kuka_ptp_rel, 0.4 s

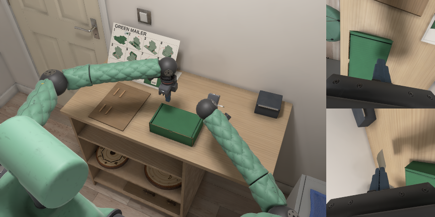R joints 55 43 -59 110 27 -73 -34, 891 -191 1065, 77 4 -64, -64 -2 -77, 0. L joints 78 26 -81 87 79 -92 -30, 859 36 1035, 0 -1 -100, 100 2 0, 0. Torso joints 779. Base. Camera -116 -422 2172, 60 30 -75, 43 -90 -2

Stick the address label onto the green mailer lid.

R: PTP_REL {A1 -0.49, A2 -4.81, A3 -2.80, A4 5.65, A5 -5.35, A6 -8.44, A7 6.49}
R: GRIP(0.0)
L: PTP_REL {A1 0.02, A2 -0.05, A3 -0.01, A4 -0.03, A5 0.00, A6 -0.03, A7 0.02}
